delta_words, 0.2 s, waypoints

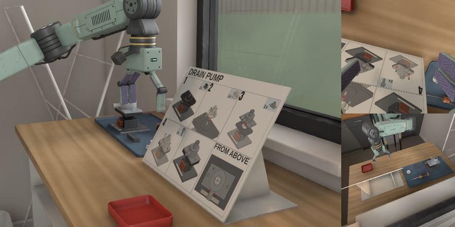R -66 219 1044, 0 100 0, -65 0 76, 120. Base. Camera 403, 0 22 98, 100 0 0

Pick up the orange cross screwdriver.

R left 10 away 21 ccw 17 close 40
